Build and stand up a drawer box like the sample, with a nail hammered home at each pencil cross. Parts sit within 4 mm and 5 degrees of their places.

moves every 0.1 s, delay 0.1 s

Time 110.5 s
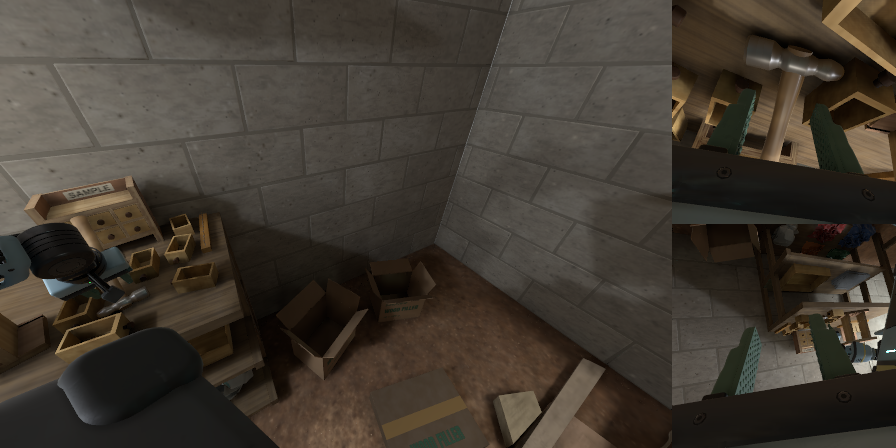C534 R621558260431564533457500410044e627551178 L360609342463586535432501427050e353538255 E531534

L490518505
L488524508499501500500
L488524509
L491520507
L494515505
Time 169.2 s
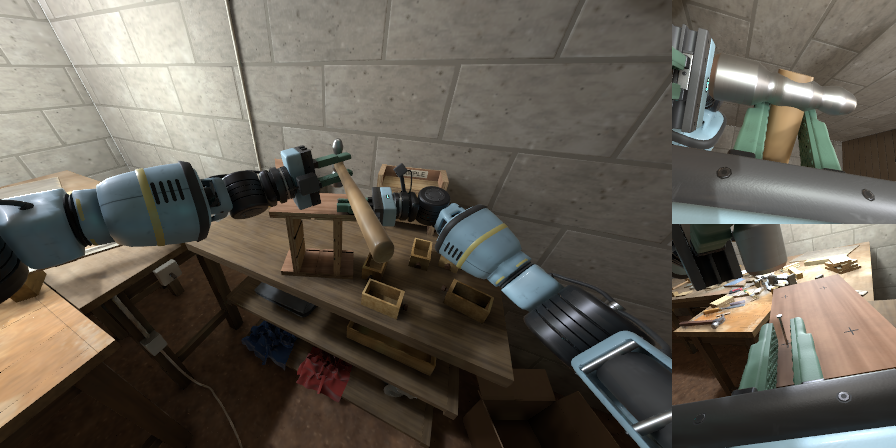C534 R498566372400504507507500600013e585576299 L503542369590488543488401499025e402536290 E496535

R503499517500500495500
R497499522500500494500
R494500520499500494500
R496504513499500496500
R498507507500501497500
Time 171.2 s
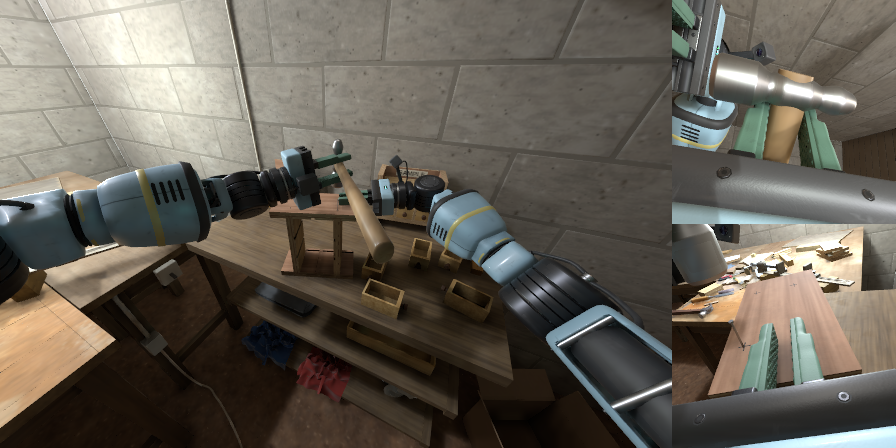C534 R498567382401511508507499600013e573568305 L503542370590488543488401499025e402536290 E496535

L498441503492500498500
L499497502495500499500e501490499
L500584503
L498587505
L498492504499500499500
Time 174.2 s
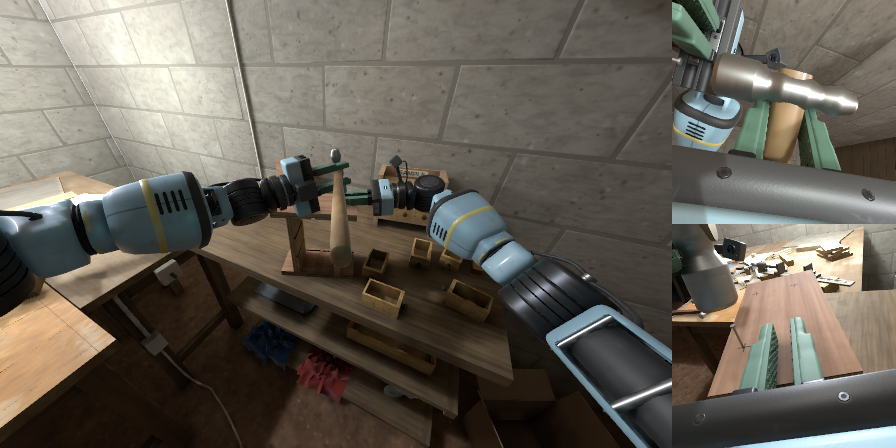C534 R498567382401511507507499600013e573568305 L502543370589490544486401506025e401537291 E496535

L499502503
hold
L500496501
L501487501
L501479499502499501500
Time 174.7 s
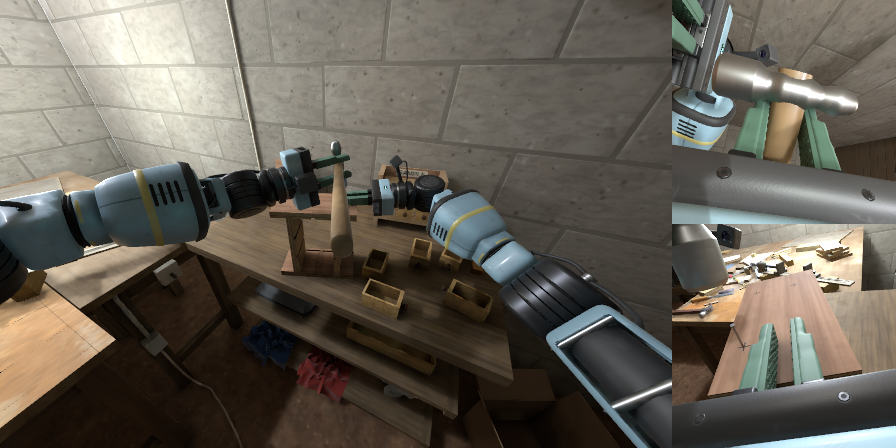C534 R498567382401511507507499600013e573568304 L502540370589490544486401506025e402535290 E496535

L503479493507496502500
L505484488512494503500
L506489485514493503500
L507491484515492503500
L506492484516492503500
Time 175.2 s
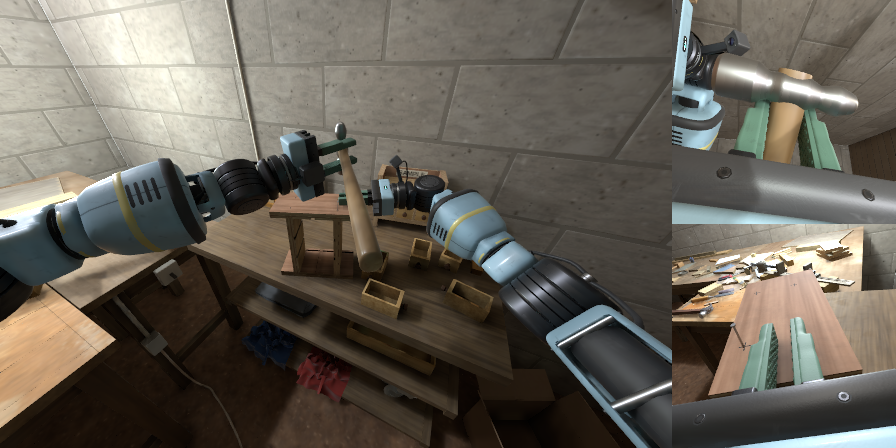C534 R498567382401511507507499600013e573568305 L505533363585486551493402484025e398550289 E496535

L505490483516492503500
L505489483516492503500
L506489483516492503500
L506489484516492503500
L506490483516491503500
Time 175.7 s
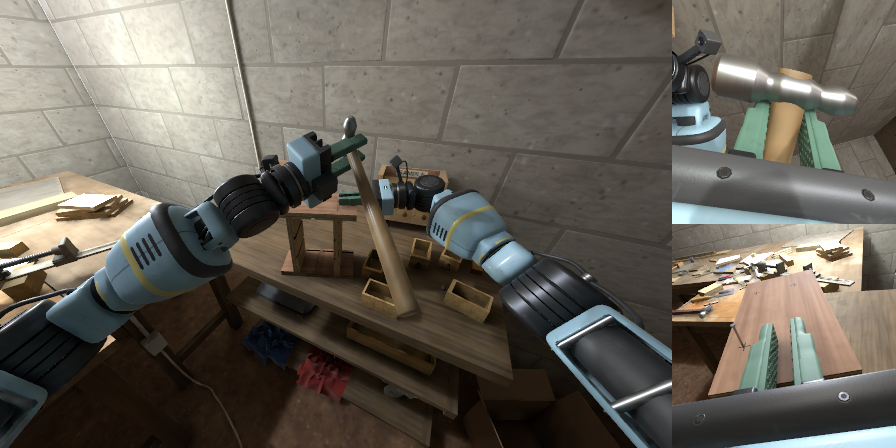C534 R498567382401511507507499600013e573568305 L508528353578475557505411454025e405575288 E496535

L507491483516491503500
L507491483516492504500
L507491483516492504500
L507492482516492503500
L508492482516492503500
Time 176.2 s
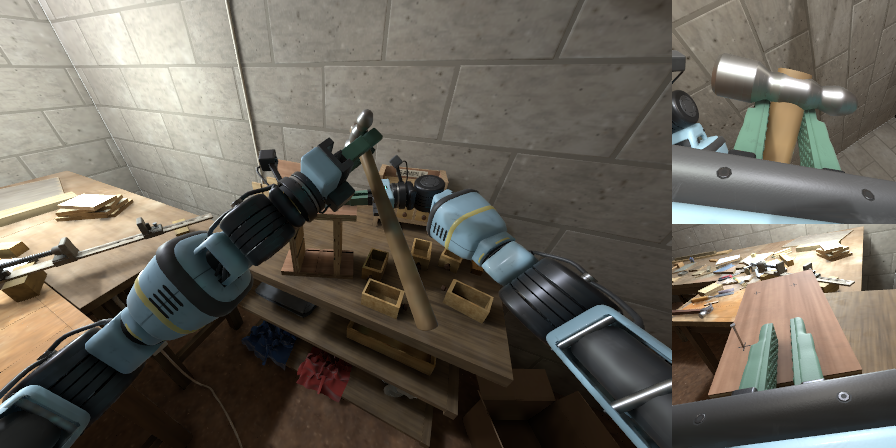C534 R498567382401511507507499600013e573568305 L512523342570461559522432430025e414587285 E496535

L507491482516492504500
L507491482515492504500
L507492482515492504500
L508492482516492504500
L508492483516492504500
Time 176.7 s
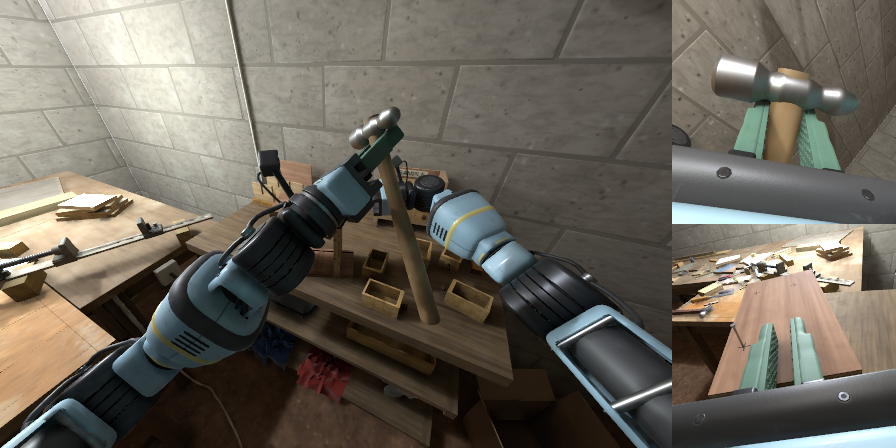C534 R498567382401511507507499600013e573568305 L516519332565450557537456418025e422593284 E496535

L508491482516492503500
L507492482516492503500
L507492481515492504500e513509496
L507491482515492504500e512506497
L507492484514493503500e510504498
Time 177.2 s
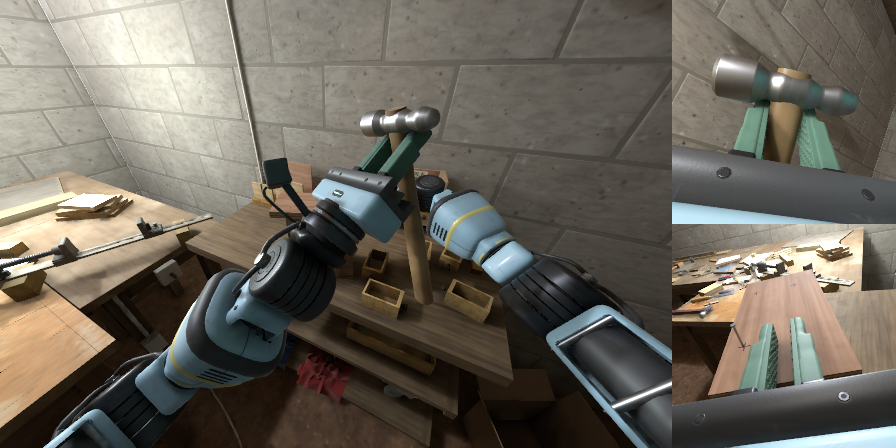C534 R498567382401511507507499600013e573568305 L520514321561438550552484416025e429597282 E496535

L506494487512494503500
L505495490509495502500
L503496492507496502500
L502498497504498501500
hold
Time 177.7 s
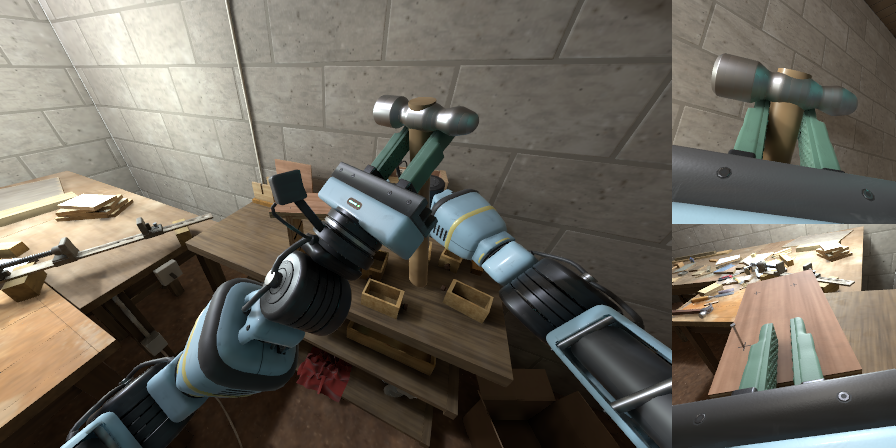C534 R498567382401511507507499600013e573568305 L522511315560433544559500420025e431598281 E496535

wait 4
L500500503
hold
L500500503
hold
hold
L500500502500500500510
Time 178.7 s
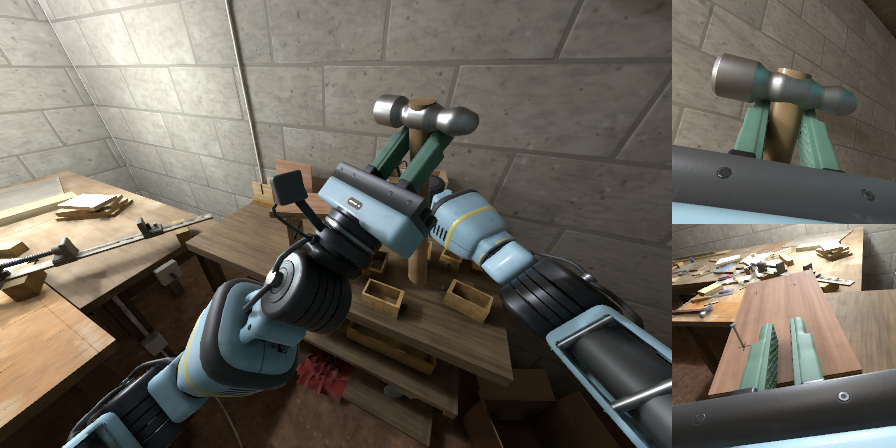C534 R498567382401511507507499600013e573568305 L522511316560433544559500419025e432598281 E496535

L500501502500500500504
hold
hold
hold
L501500502498500503500
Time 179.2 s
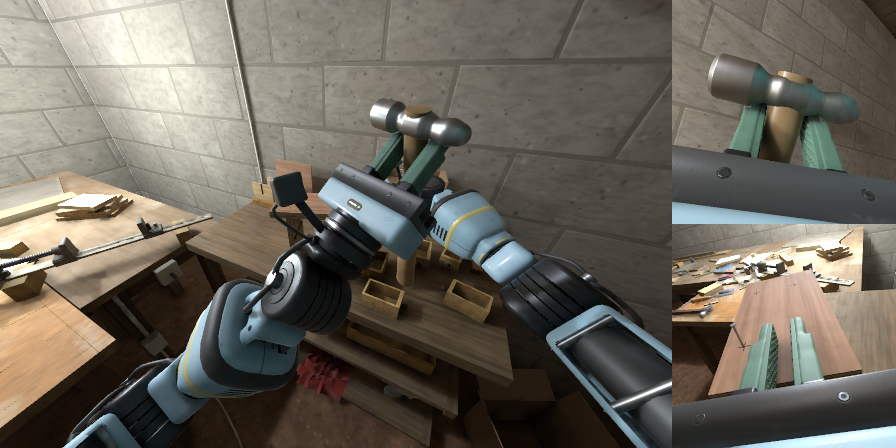C534 R498567382401511507507499600013e573568305 L522512316560433544559500419029e432598281 E496535

L502501502494500509500
L502502503491500512500
L502503504490500513500
L503504503490500514500
L503503502491500514500
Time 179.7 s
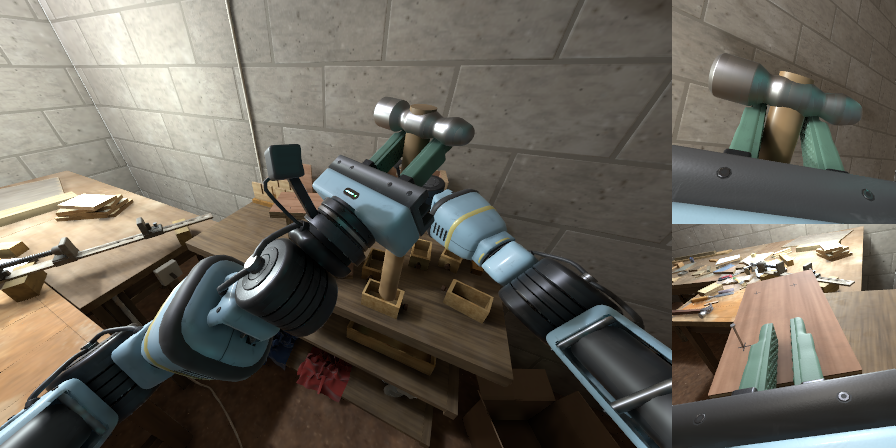C534 R498567382401511507507499600013e573568305 L523513316571454553559500419029e418578290 E496535

L502504503491500514500
L501504503491500513500
L501504502491500513500
L502504502490500514500
L501503502490500514500
